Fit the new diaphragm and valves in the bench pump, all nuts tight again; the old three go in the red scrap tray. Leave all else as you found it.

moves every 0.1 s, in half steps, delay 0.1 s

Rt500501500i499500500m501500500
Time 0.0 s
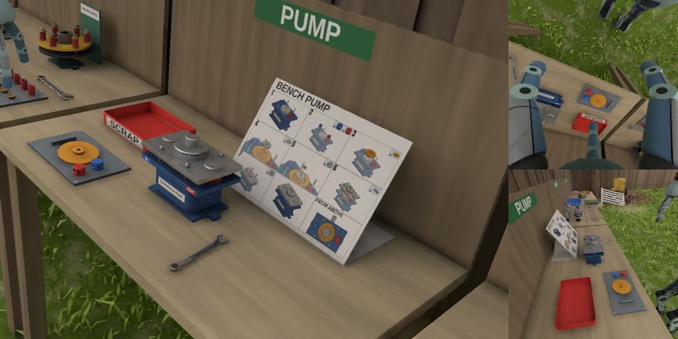C528 R384602519499600500439500579142t500418647i571541647m429541647e309521479

R515504506500510500500t500512500i490494500m510494500
R536512516500524500500
R557520525500532500500t500511499i491495499m509495499
R572526532500534500500t500507499i491495499m509495499
R580528533500534498500t500506500i490495500m510495500
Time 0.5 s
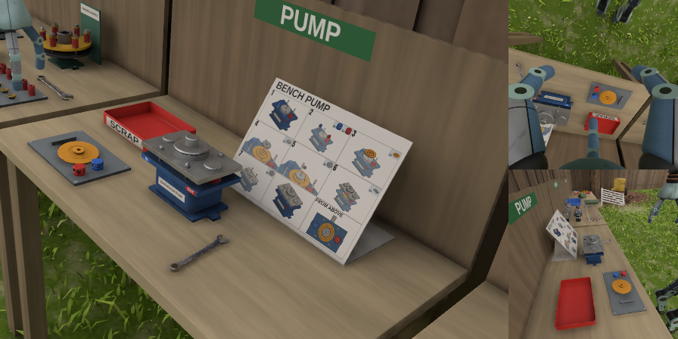C528 R395606524499600500457500590119t500432646i558534647m442534647e321523485

R580528533500534498500t500505500i490494500m510494500
R568524530502534498500t500506500i489494500m511494500
R553518524502534498500t500507500i490494500m510494500
R534510514500526498500t500508500i490494500m510494500
R515504504500512498500t500508500i490494500m510494500
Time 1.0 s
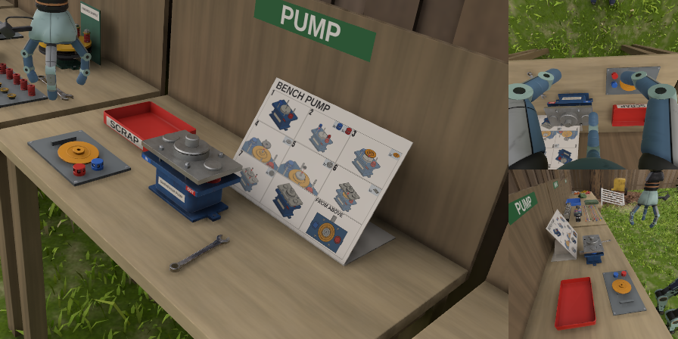C528 R412612531499600500486500599089t500442647i543525647m457525647e336528493

Rt500508500i490494500m510494500
Rt500509500i490494500m510494500
R498500500t500510500i490494500m510494500
Rt500512500i490494500m510494500
Rt500512500i489494500m511494500 B502499500
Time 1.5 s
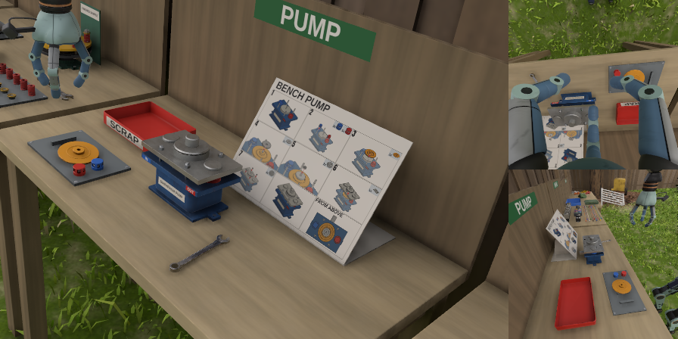C528 R412612532500600500486500599054t500459647i527516647m473516647e336528493

Rt500512500i489494500m511494500 B508495502
Rt500512500i489494500m511494500 B518489504
Rt500512500i494496500m505497500 B529483506
Rt500512500i495497500m505497500 B538478508
Rt500512500i497498500m503498500 B545474509
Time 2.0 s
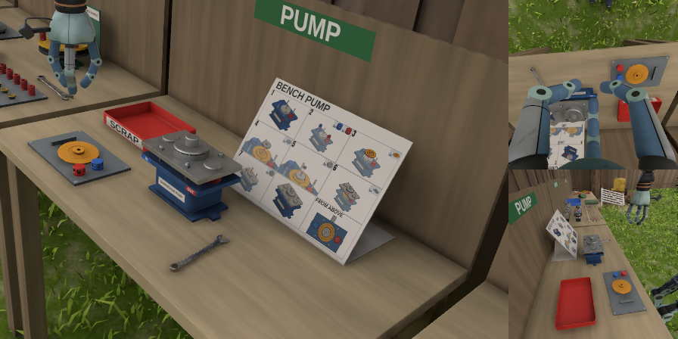C528 R424612535500600500485500599027t500475647i517510647m483510647e349528495

Rt500506498i490494496m510494496 B551471510
Rt500503500i498499500m502499500 B555469511
Rt500508497i490494495m510494495 B557468512
Rt500517492i481489487m519489487 B556468512
Rt500501500i500500499m500499500 B555468512
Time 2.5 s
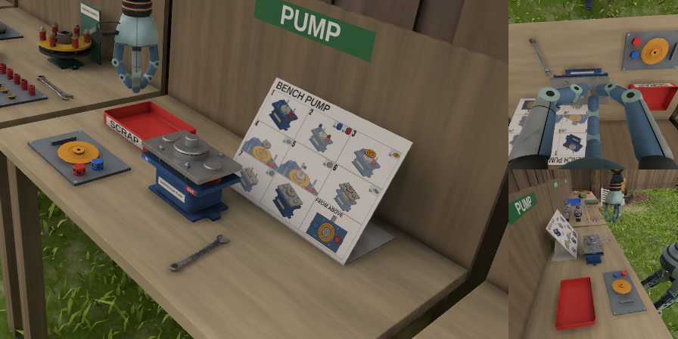C528 R455612545500600500481500598000t500489643i506503643m494503643e382528502

Rt500495503i508505504m492505504 B551471511
B545474509
B538478508
B529483506
B520489504
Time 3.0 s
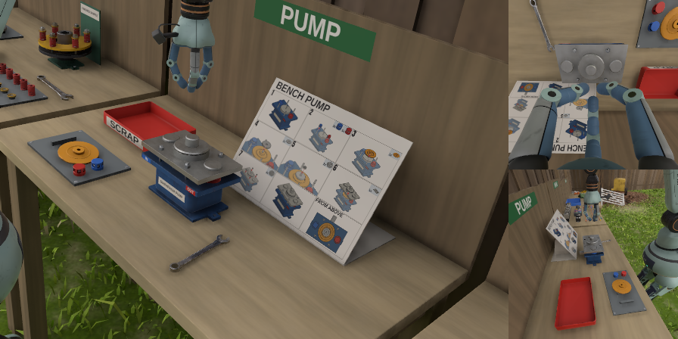C528 R481612554500600500477500597016t500484646i514507646m486508646e407528508

B509495502
hold
hold
hold
hold
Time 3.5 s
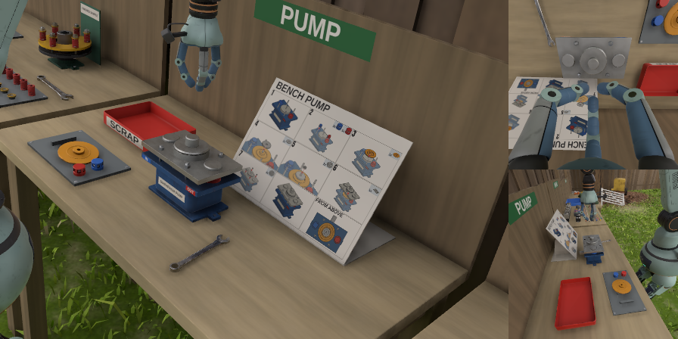C528 R481612554500600500477500597016t500484646i514508646m486508646e410528509

hold
hold
hold
R504506500500540500500
R508512499500580500500
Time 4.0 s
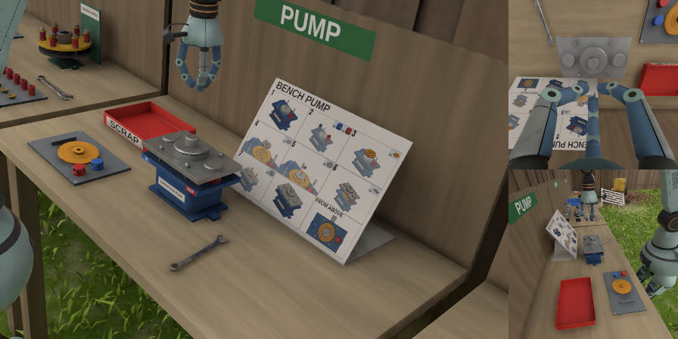C528 R482613555500600500497500600016t500484646i514508646m486508646e410528509

R510514497502596500500
R508514497502596500500
R510518497502596500500
R512520497500594500500
R514522496500596500500
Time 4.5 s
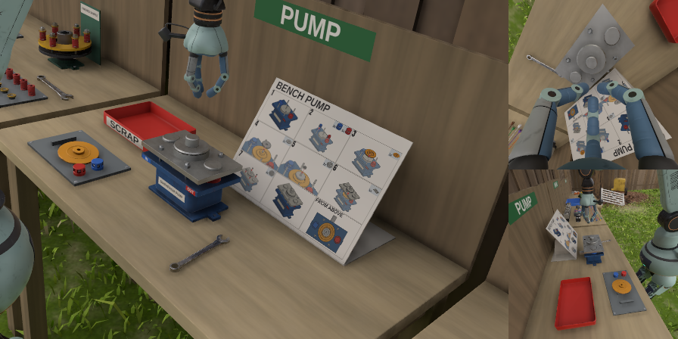C528 R484617554500600500570500571016t500484646i514508646m486508646e413530510

R514522496502596500500
R514524496502596500500
R516526496500596500500
R516526496500596500500
R516526496502596500500
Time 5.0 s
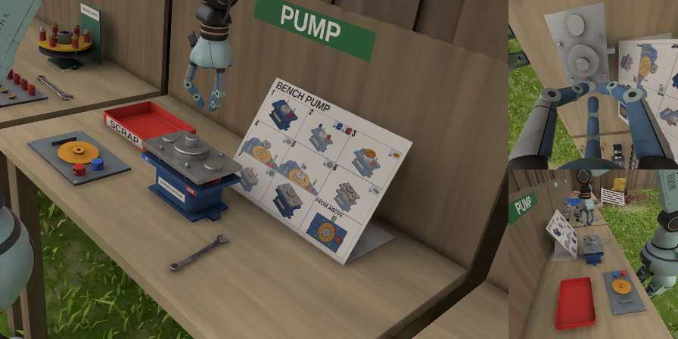C528 R488623553500600500599500489016t500484646i514508646m486508646e417532511

R515528494502596500500
R515526494500596500500
R516526496500596498500
R514526496500596498500
R514522496502596500500
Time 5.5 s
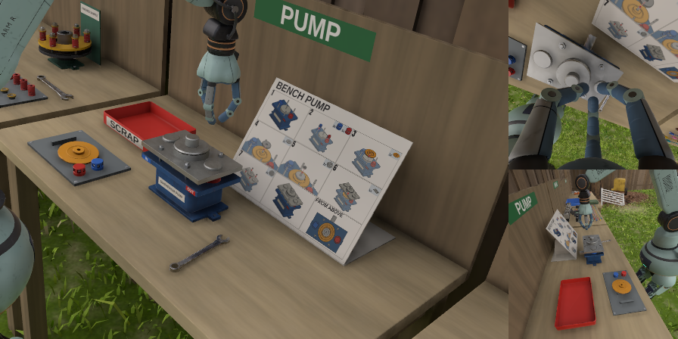C528 R492631552500600499553500415016t500484646i514508646m486508646e421534513

R514520496502596500500
R512520497500596500500
R510518497500596500500
R508516499502598500500
R508514499502596500500
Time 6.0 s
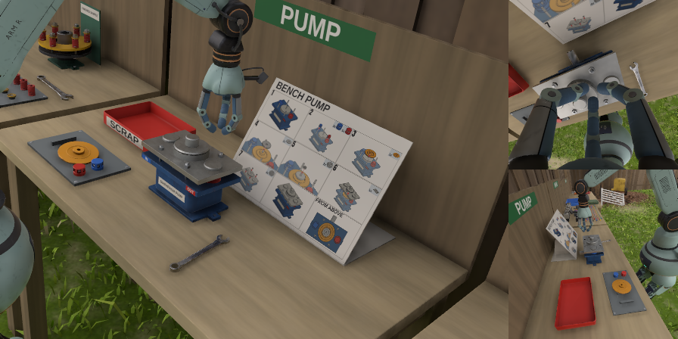C528 R495636551500600501457500410016t500484646i514508646m486508646e425537514

R508512497500592500500
R506510497500582500500
R502506498500552500500
R500502500
hold
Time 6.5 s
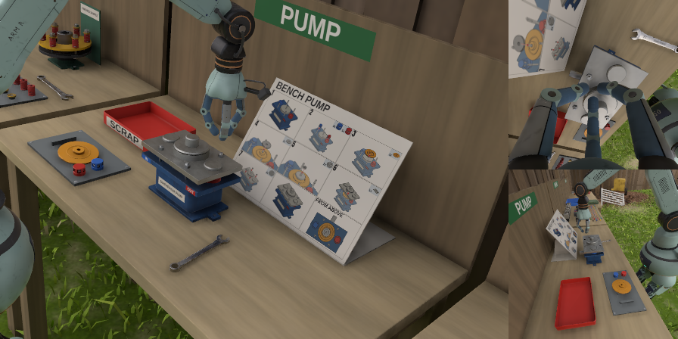C528 R496638550500600500420500440016t500484646i514508646m486508646e426538514

hold
R502520500500502504500
R502540500499504508500
R504546500499504512500
R504542502501502510500
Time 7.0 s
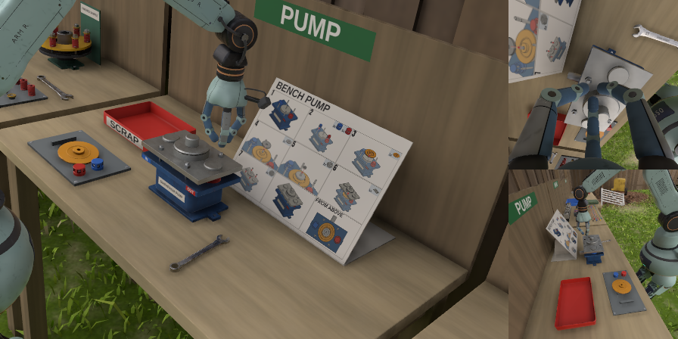C528 R497645550494600500419495442016t500484646i514508646m486508646e431541516

R500534500501502506500
R498528500
R498520500
R498514500
R498510500
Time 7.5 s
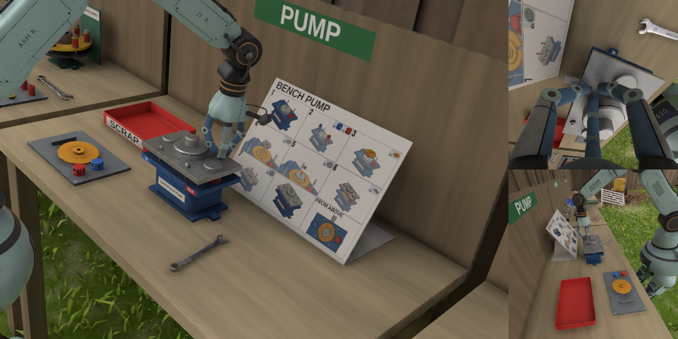C528 R497651551491600500418493443014t500484646i514508646m488506645e434544517

hold
Rm498503501
Rm497504502
Rt500499500i496498500m502501501
R498508500500498500500m502500501
R498508500500494500500i496498500m503500501
R498506498500490498500i496498500m503499501
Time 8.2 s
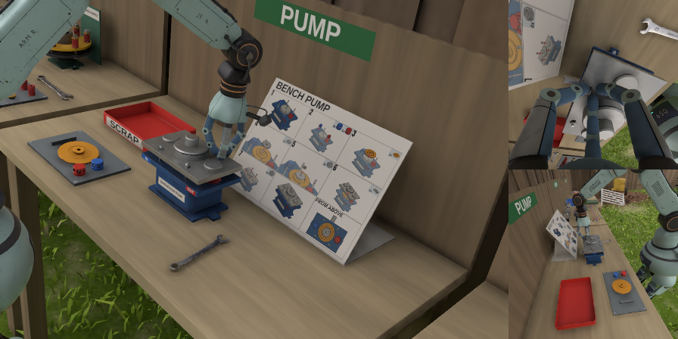C528 R497651551491600501419493441011t500483646i511506647m490504646e435544517

R496506498500486498500i496498500m501501501
R496504500500476500500t500499501i496498500m499502501
R498504500502462500500i495497500
R498506500504432500500t500502499i497498498m503500499
R496506498508404499500t500505498i494497496m507498497
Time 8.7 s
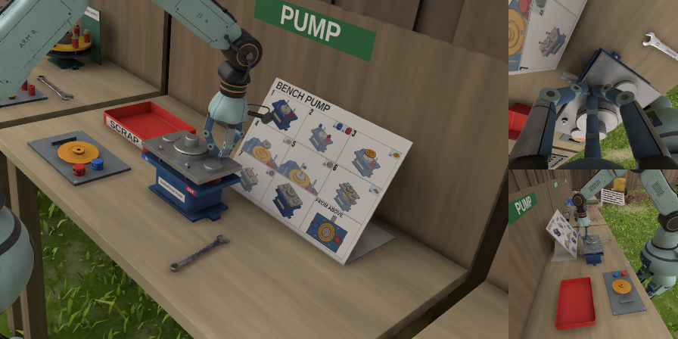C528 R497651551492600500451496413006t500482646i506503646m492503646e435544517

R494506501508390501500
R494504499506396501500
R494504499504432500500
R494506499502474500500
Ri492497496
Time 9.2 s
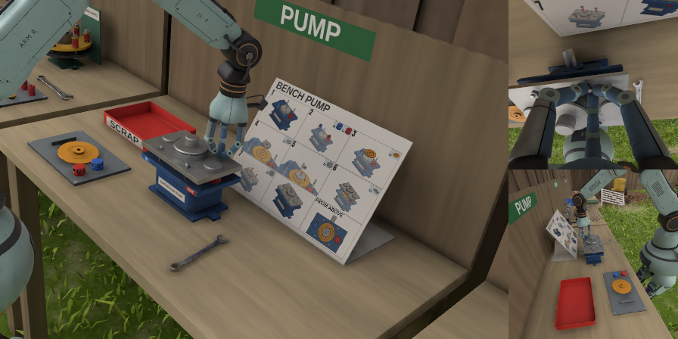C528 R497651551492600501508501400005t500484646i508503647m495503645e434544517

Rt500503499
R496506498498496502500
R496506498500472502500i492497496
R496506498504444502500
R496506498506416499500
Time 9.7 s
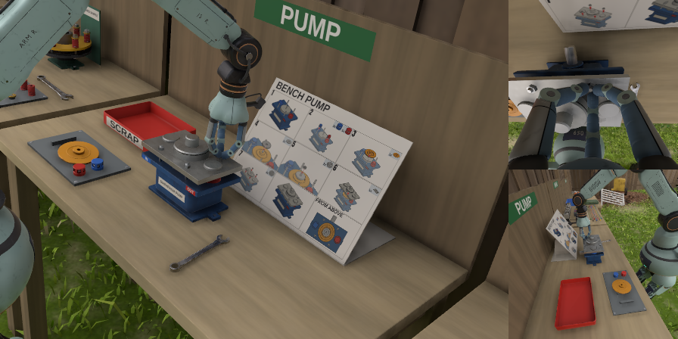C528 R497651551492600501536504407004t500484646i507505647m495502645e434544517

R496504498506398499500
R496504500508390501500
R496504500508388501500i493493496m504499498
R496504502508386501500t500502499i495493496
R496502502508388501500i496493497
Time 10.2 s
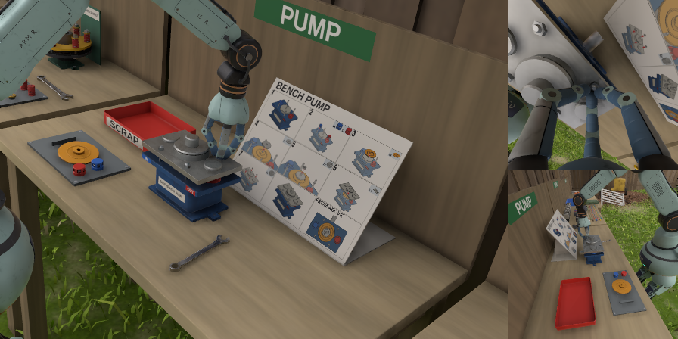C528 R497652550491600500598508483003t500487645i502509645m494500644e434544517

R496502502508388499500
R496502502510386499500t500501500i500491498m504501499
R497500504508386501500m504502499
R495500505508388501500
R492500503508388501500t500502501i506491503m502503502
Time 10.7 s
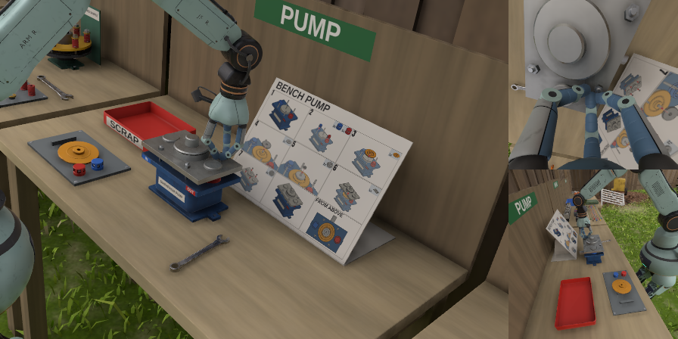C528 R497652550492600500572506569005t500487645i496511642m494499644e435544517

R492500501508386501500
R492500501508386501500t500502501m503503502
R490502501508384501500t500504501
R490502499508386501500t500505500
R490504497508388501500t500506500
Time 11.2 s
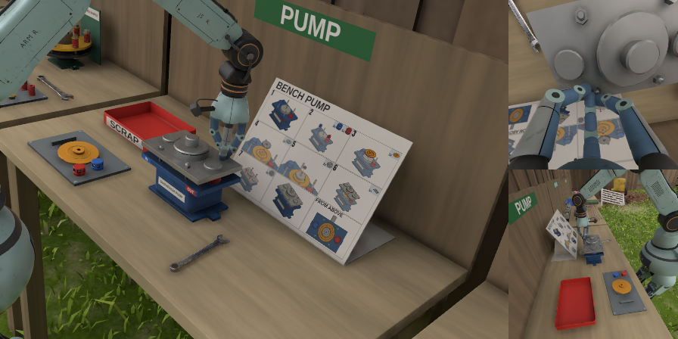C528 R498651551492600501476498597008t500488648i493513643m491498647e435544517

R489506495508386501500t500507499
R489506495506384501500t500504498i508488502m509503498
R489506493506388501500t500506496i504486499m514501495
R491506493506386501500t500506496
R491506493506386501500i504487500
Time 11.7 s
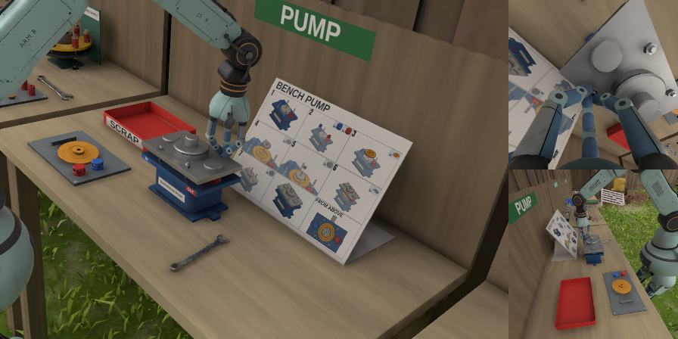C528 R497651552493600501404493528008t500489647i493510643m488494647e434544517

R493506491506394501500
R493506491504432502500
R493506491500474502500
hold
hold
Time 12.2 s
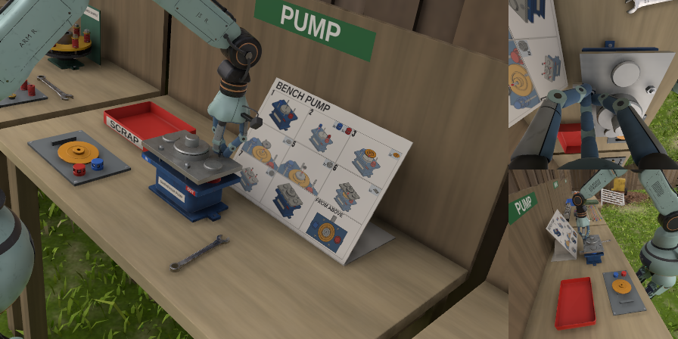C528 R497651552493600501403493477008t500488648i492508643m492490645e434544517

R493502493498508502500i504492500m510506498
R493498493496516502500t500505497i507494501m507508499
R493490491496518502500t500500498i514498502m499512500
R493484493496524502500t500496499i519501503m494515501
R495484495496556502500t500495500i519500503m495516502
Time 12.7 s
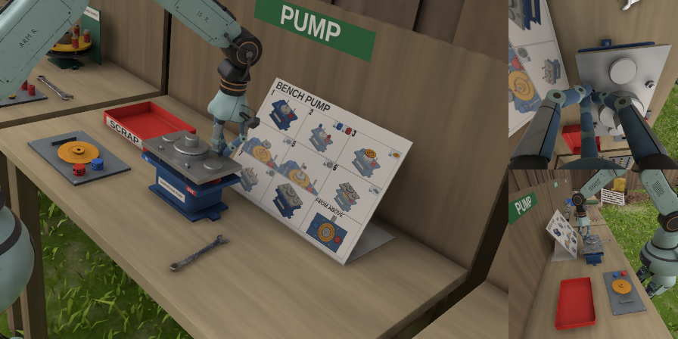C528 R497649551492600500401492492006t500488646i503506645m487495646e434543517

R498492498492590501500m497514501
R500498500490606501500t500498500m499507501
R500502502492610501500m500503500
R500500502492608501500
R500500500492610501500
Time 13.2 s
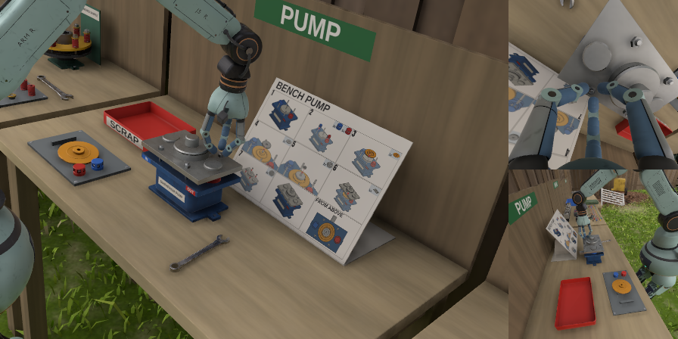C528 R497648551491600500435494575017t500484647i514508647m486509647e433543517

R500500502490610501500
R500500502490608501500
R502500502492608501500
R502498502492610499500
R500498500492608499500
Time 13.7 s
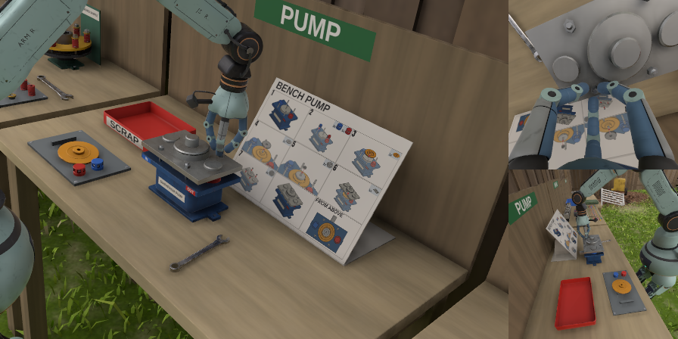C528 R497648551492600500540503592017t500484647i514508647m486509647e433543517

R500500500492610501500
R500500502492610501500
R500500502492610501500
R500500502492608501500
R502500500492608501500
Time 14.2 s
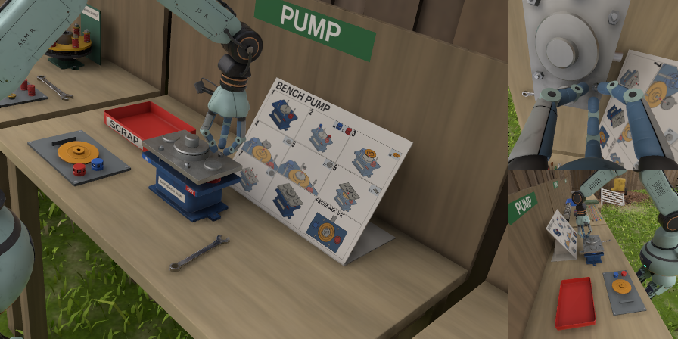C528 R497648552491600500599509513017t500484647i514508647m486509647e434543517

R502500500490610501500
R500498502490610501500
R500498502492608499500
R500500502492608499500
R500500500492610501500
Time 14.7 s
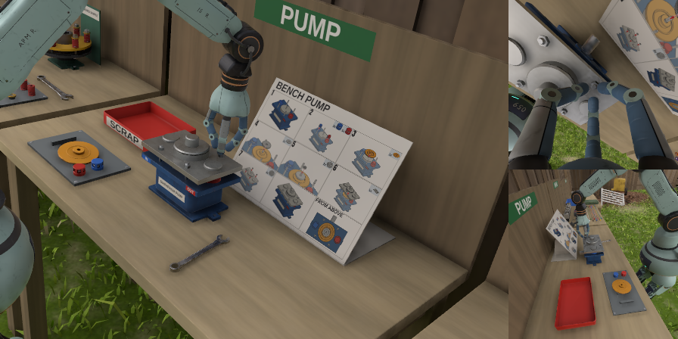C528 R497648552491600500570506429017t500484647i514508647m486509647e434544517

R500500502492610501500
R500500502490610499500
R500500502490608499500
R500498500492610501500
R500498500492610501500
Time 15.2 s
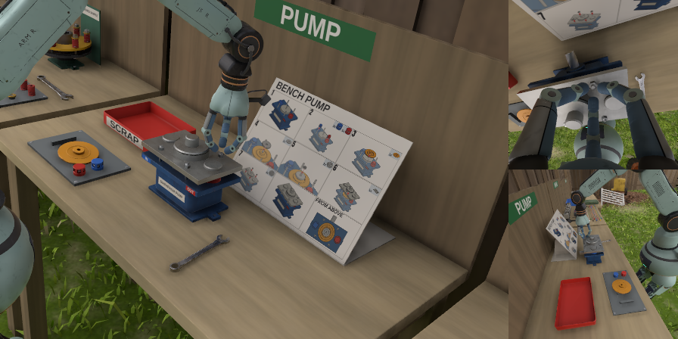C528 R497648552491600500475498403017t500484647i514508647m486509647e434544518

R502500500492608501500
R500500502492602499500
R500500502494564499500
R500500500498524500500
hold
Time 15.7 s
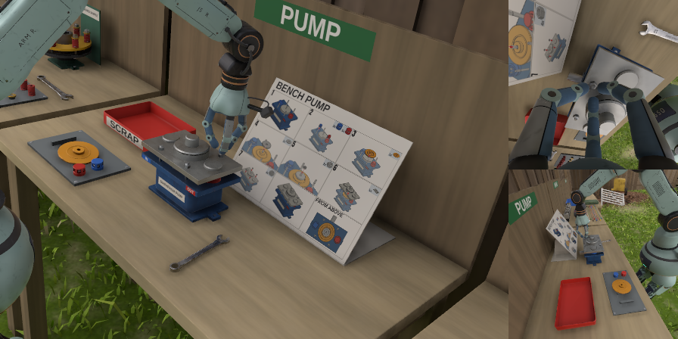C528 R497647552492600500419493442017t500484647i514508647m486509647e434544518

R500500500
hold
R500504500500498500500
R500508500
R498512500
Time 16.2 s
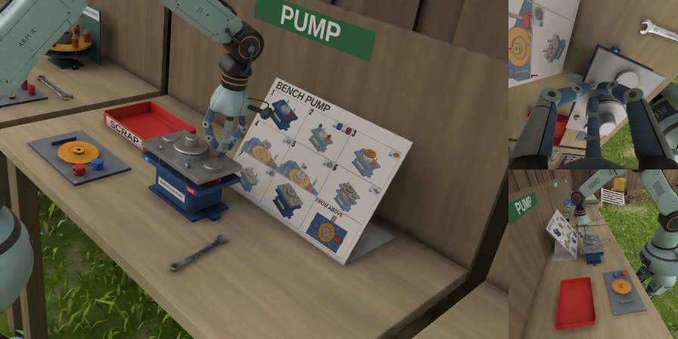C528 R497649552491600500419493441017t500484647i514508647m486509647e434544518

R498514500
R498514500
R500512500
R500508500
hold
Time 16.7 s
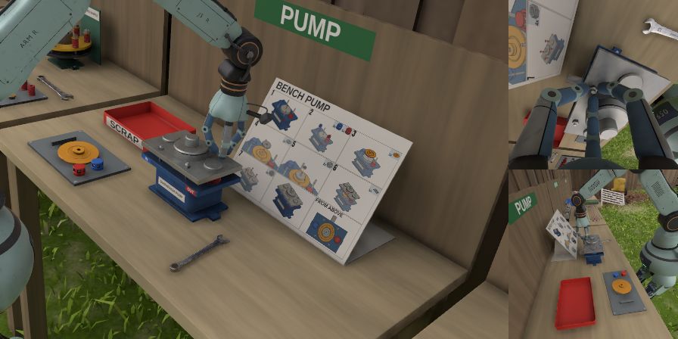C528 R497651553491600500419493441016t500484647i514508647m487507646e435545518

hold
R500506500500492500500t500505500i495498500m503499501
R500504500500482500500
R498504498502474500500t500505500i495498500m503499501
R498504498502462500500t500499500i499499500m505498500
R498504500504434500500t500499500m505498500
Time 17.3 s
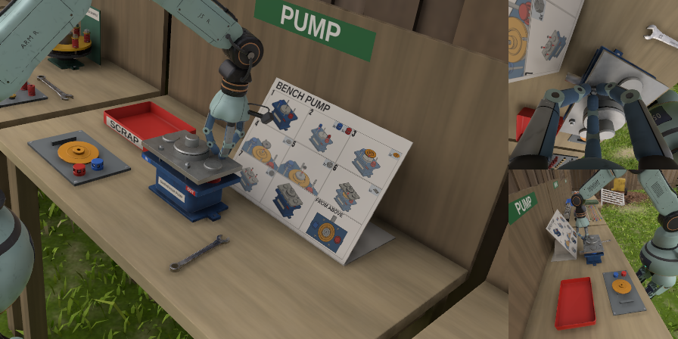C528 R497651552491600500429494430009t500487647i511507647m489505647e435545518

R498504500508406499500t500504498i496497497m504500498
R498504498510392499500t500507497i493495496m504500497
R500504498508390499500i493493496m503502498
R500504500508390499500i494493497
R500504500508390501500t500505498i495493497
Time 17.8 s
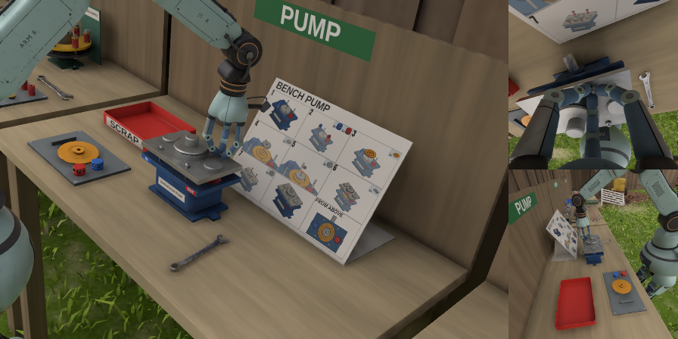C528 R497651552492600500510501400007t500488646i510508647m492503645e435545518

R500504500508390501500m503500499
R500504500508390499500i495492496
R500504502510390499500
R498504502508390501500
R498504502508390501500
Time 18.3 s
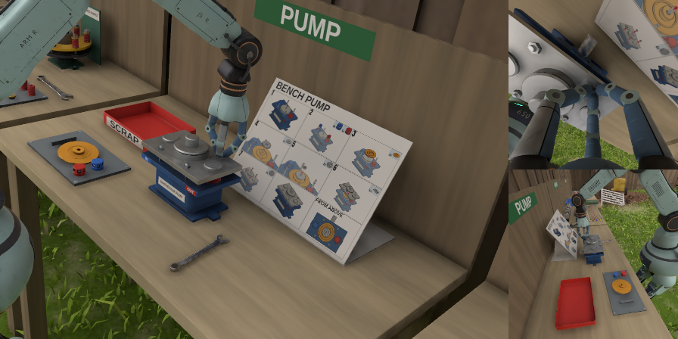C528 R497651552492600500593508465005t500490645i510507647m492504646e435545518

R498504502508390501500i493495497m504498498
R498506500508388501500
R498506500508390501500i495497498
R498506500508392501500i496497498
R496506500508390501500
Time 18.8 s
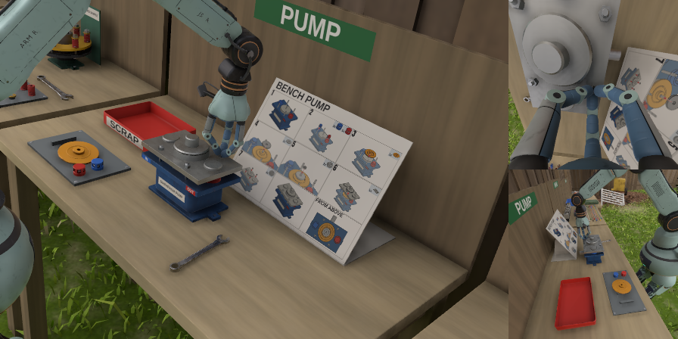C528 R497651553492600500579507561003t500491645i508506646m491503646e435545518

R496506500508390501500
R498508500508392501500
R498508498508390501500i497497498
R496506498508390501500
R496506500508390501500
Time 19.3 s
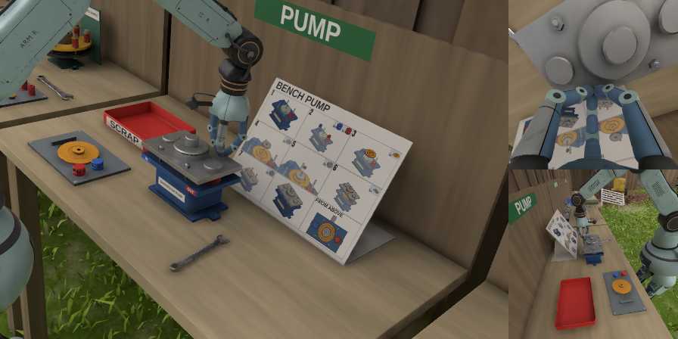C528 R497651552492600500500500600002t500492645i507505646m490503646e435545518

R498508500508392501500
R498508500508392501500
R498508500508390499500
R498508500508390499500
R498508500508390501500
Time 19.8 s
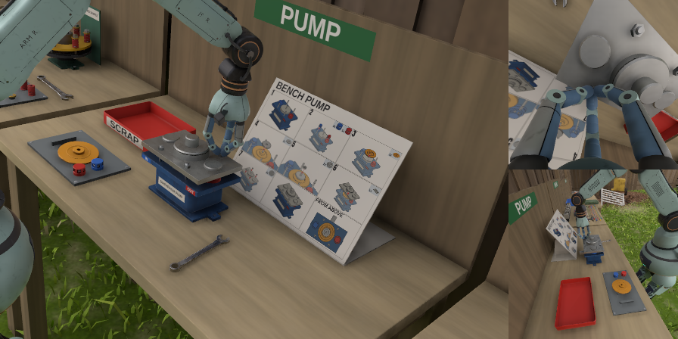C528 R497650552492600500415493552002t500492644i507505645m490503646e435545518

R498508500508392501500
R498508500508398501500
R498508500504434502500
hold
R498508500500496500500
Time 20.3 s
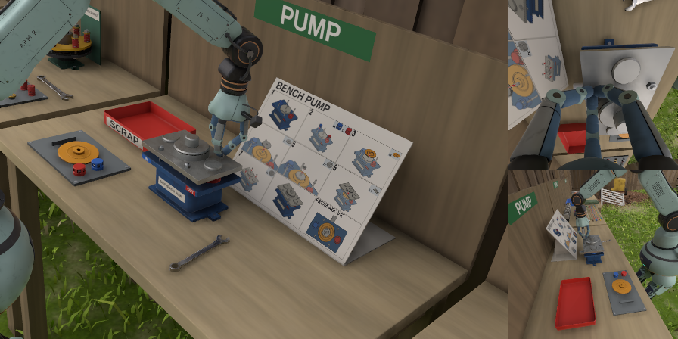C528 R497650552492600500403492477002t500492644i507505645m491503645e435545518

hold
hold
R498502500500506502500
R498498500498520502500t500499501i499499499m502501499
R500496500496556500500t500496501i503502500m498503500
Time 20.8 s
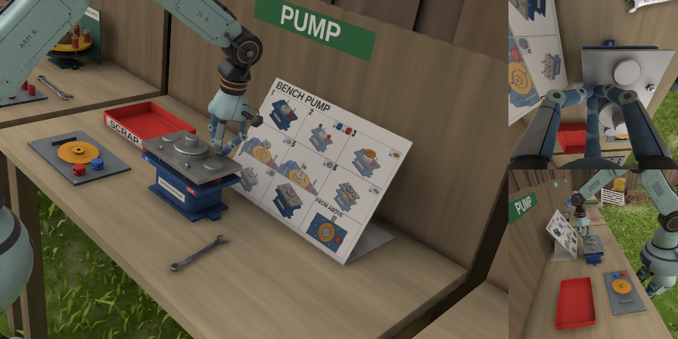C528 R497650552491600500402492480002t500491645i507504645m492504645e434545518

R500494500492590501500t500494501i506503501m495504501
R500494500492606501500
R500496500492612501500t500496501
R500498500490612501500
R500500500490610501500
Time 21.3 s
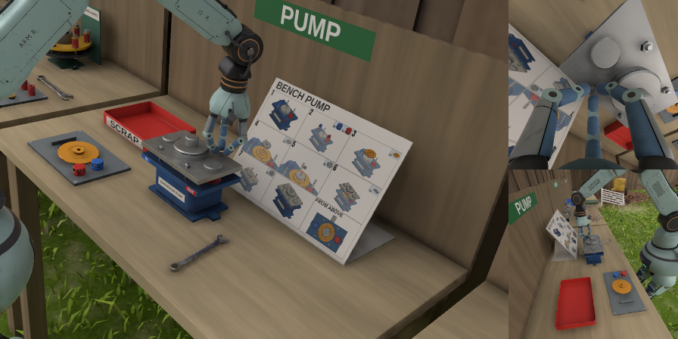C528 R497649552491600500423493563014t500485646i513507646m487507646e434544518

R500500500490610499500
R500500500492612499500
R500500500492612501500
R500500500492612501500
R500500500490614501500
